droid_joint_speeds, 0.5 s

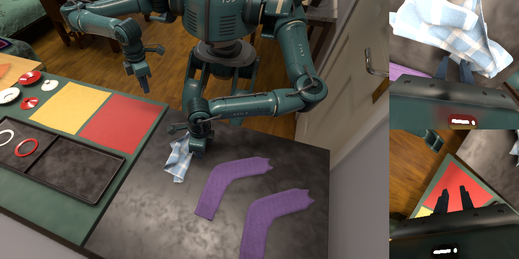R joints 87 52 -81 128 -89 96 -64, 350 -175 893, 1 0 -100, 64 77 0, 28. L joints 71 26 -82 91 73 -90 -17, 473 85 773, 0 -1 -100, -99 -17 0, 28. Torso joints 304. Base. Camera 833 240 1414, -55 -26 -79, -36 93 -5

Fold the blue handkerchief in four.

[0.00, 0.00, 0.00, 0.00, 0.00, 0.00, 0.00, 0.75, -0.01, -0.01, -0.01, -0.01, -0.01, 0.00, 0.00, 0.82, 0.000, 0.000, 0.000, 0.000]
